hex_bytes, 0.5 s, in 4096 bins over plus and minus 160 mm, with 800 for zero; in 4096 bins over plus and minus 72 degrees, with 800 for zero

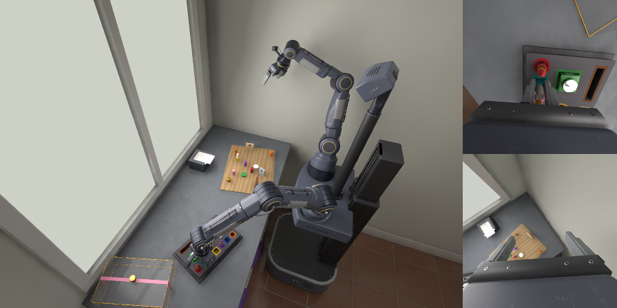R 228 657 1288, -30 88 36, 77 0 64, 105. L -117 1123 456, 1 100 0, -74 1 68, 18. Base. Camera 1169, 0 70 72, 100 0 0

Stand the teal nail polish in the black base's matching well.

8008008008008008000C67FB80580E800800800AE1800800800
